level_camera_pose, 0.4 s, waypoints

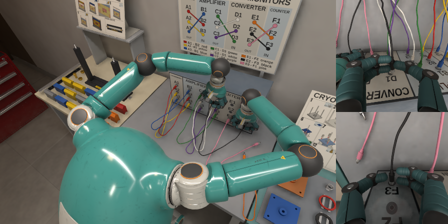R 289 816 602, 6 99 10, -86 0 52, 16, tips 0 -17 130, 12 16 131, -12 16 131. L 142 688 654, -3 99 17, -79 -12 60, 4, tips 0 12 130, 12 -9 131, -12 -10 131. Base. Camera 868, -7 74 67, 100 10 0
R572704400506599510414500552016t500500500i500500500m500500500 L535672414497599517421488560004t500500500i500500500m500500500 B500500500

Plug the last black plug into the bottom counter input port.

R576698393506599511415500553019t500499500m500501500 L541672412497599517421488560000t500490494i500508496m500510495
